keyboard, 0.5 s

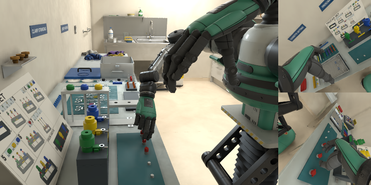R 32 431 789, -20 98 -1, 11 1 -99, 37, tips 15 21 124, 23 72 125, 6 72 125, -10 40 66, -22 40 60. L 112 106 391, 0 100 0, 99 0 11, 96, tips 15 12 123, 21 -106 124, 4 -106 125, -13 -107 122, -28 -104 102. Base. Camera 483, 1 32 95, 100 -2 0

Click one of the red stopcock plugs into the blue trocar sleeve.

R> a1 f17 s1 x1
